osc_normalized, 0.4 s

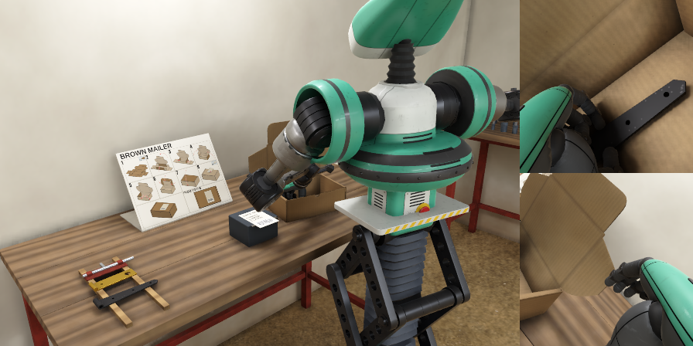R 494 -256 1046, 33 27 -90, 70 57 43, 86, tips 15 -4 124, 21 98 125, 4 97 125, -13 98 122, -28 99 105. L 498 11 851, -1 0 -100, -100 -3 1, 13, tips 19 -28 106, 17 -67 107, 6 -45 62, -10 -43 56, -22 -42 51. Base. Camera -859 766 1559, 86 -39 -34, -42 -91 -3

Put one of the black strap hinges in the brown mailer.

[0.000, 0.000, 0.000, 0.000, 0.000, 0.000, -0.80, 0.000, 0.000, 0.000, 0.000, 0.000, 0.000, 0.000, 0.000, 0.000, 0.000, 0.000, 0.000, 0.000, 0.000, 0.000, 0.004, -0.003, -0.034, 0.000, 0.000, 0.000, 1.00, -0.006, 0.028, 0.011, -0.006, -0.028, 0.011, 0.000, 0.003, 0.013, 0.002, -0.001, 0.008, 0.001, 0.003, 0.010, 0.000, 0.000, 0.000]
